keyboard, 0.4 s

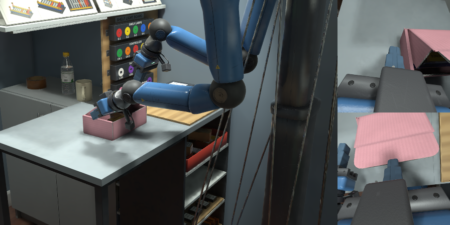R -108 434 1526, -37 90 23, 52 0 85, 0. L -245 521 1433, -64 54 55, 66 2 75, 0. Base. Camera 627, 1 33 94, 100 -2 0

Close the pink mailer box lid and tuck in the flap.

L> a53 r1 w29 k8 e14 l3
